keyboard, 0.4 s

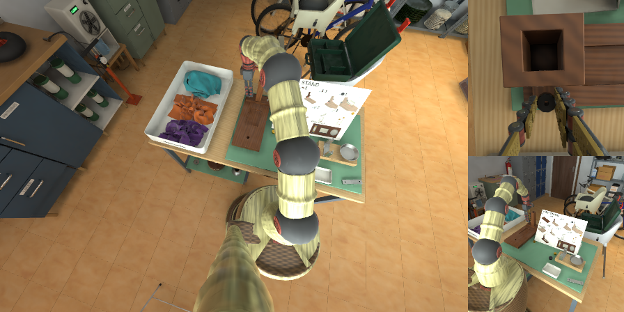R 103 773 731, 13 99 -3, -26 0 -97, 29. Base. Camera 1678, 0 93 36, 100 0 0

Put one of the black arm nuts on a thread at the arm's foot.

> f10 x28
